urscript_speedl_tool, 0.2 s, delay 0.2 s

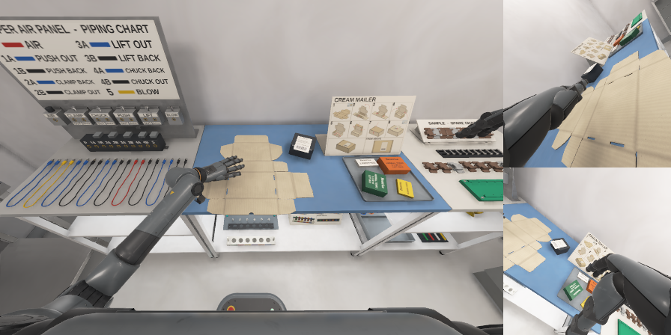R 479 227 243, 0 100 0, 0 0 100, 96, tips 17 -13 122, 29 106 123, 6 107 125, -18 107 121. L -112 585 444, 19 93 31, -72 35 -60, 27, tips 59 -103 74, 33 -139 101, 6 -153 101, -22 -144 97. Base. Head 0 49. Camera 1514, 0 75 66, 100 0 0

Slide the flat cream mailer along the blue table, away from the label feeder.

speedl(in_tool([0.000, 0.000, 0.000, 0.00, 0.00, 0.00]), a=5) # right
rq_move(0) # right
set_thumb([0.000, 0.000, 0.000]) # right
set_index([0.000, 0.000, 0.000]) # right
set_middle([0.000, 0.000, 0.000]) # right
set_ring([0.000, 0.000, 0.000]) # right
speedl(in_tool([0.008, 0.081, 0.010, -0.10, 0.15, -0.09]), a=5) # left
rq_move(184) # left
set_thumb([0.000, 0.000, 0.000]) # left
set_index([0.000, 0.000, 0.000]) # left
set_middle([0.000, 0.000, 0.000]) # left
set_ring([0.000, 0.000, 0.000]) # left
set_base([0.000, 0.000, 0.00])
set_head([0.00, 0.00])
